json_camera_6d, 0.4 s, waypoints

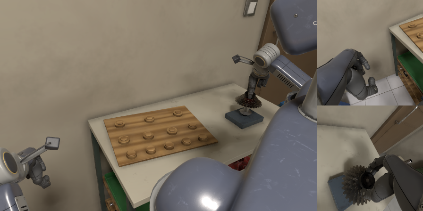R 409 -56 1037, -4 86 51, 39 -46 80, 44, tips 16 16 124, 24 75 126, 6 76 125, -10 43 56, -22 42 51. L -303 189 629, 18 69 70, 53 54 -66, 11, tips 17 -28 107, 18 -65 108, 6 -44 74, -10 -40 66, -21 -39 60. Base. Camera 1405, 4 -86 -51
{"right": {"position": [0.409, -0.056, 1.037], "rotation": [-0.920, -0.227, 0.320, 0.391, -0.455, 0.800], "gripper": 0.044, "thumb": [0.016, 0.016, 0.124], "index": [0.024, 0.075, 0.126], "middle": [0.006, 0.076, 0.125], "ring": [-0.010, 0.043, 0.056], "little": [-0.022, 0.042, 0.051]}, "left": {"position": [-0.303, 0.189, 0.629], "rotation": [0.828, -0.490, 0.272, 0.532, 0.536, -0.655], "gripper": 0.011, "thumb": [0.017, -0.028, 0.107], "index": [0.018, -0.065, 0.108], "middle": [0.006, -0.044, 0.074], "ring": [-0.010, -0.040, 0.066], "little": [-0.021, -0.039, 0.060]}, "base": [0.000, 0.000, 0.000]}

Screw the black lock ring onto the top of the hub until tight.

{"right": {"position": [0.408, -0.058, 1.040], "rotation": [-0.920, -0.227, 0.319, 0.390, -0.455, 0.800], "gripper": 0.048, "thumb": [0.016, 0.016, 0.124], "index": [0.024, 0.078, 0.126], "middle": [0.006, 0.078, 0.125], "ring": [-0.010, 0.041, 0.061], "little": [-0.021, 0.040, 0.057]}, "left": {"position": [-0.303, 0.189, 0.629], "rotation": [0.828, -0.491, 0.271, 0.532, 0.536, -0.655], "gripper": 0.011, "thumb": [0.017, -0.028, 0.107], "index": [0.018, -0.066, 0.108], "middle": [0.006, -0.044, 0.074], "ring": [-0.010, -0.040, 0.066], "little": [-0.021, -0.039, 0.060]}, "base": [0.000, 0.000, 0.000]}
